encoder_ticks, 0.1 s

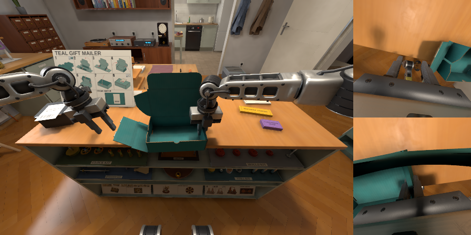R joints 95 29 -105 95 -87 77 -118, 456 -106 33, 1 -1 -100, 5 -100 1, 9. L joints 98 65 -101 104 -78 77 -137, 433 276 77, 1 -21 -98, 10 -97 22, 50. Torso joints 335. Base. Head 0 42. Camera 123 0 415, 74 0 -67, 0 -100 0
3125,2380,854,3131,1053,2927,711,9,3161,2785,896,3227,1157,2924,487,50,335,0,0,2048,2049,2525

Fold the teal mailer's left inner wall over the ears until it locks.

3116,2376,851,3124,1052,2920,708,7,3147,2757,862,3213,1147,2877,464,50,335,0,0,2048,2051,2524
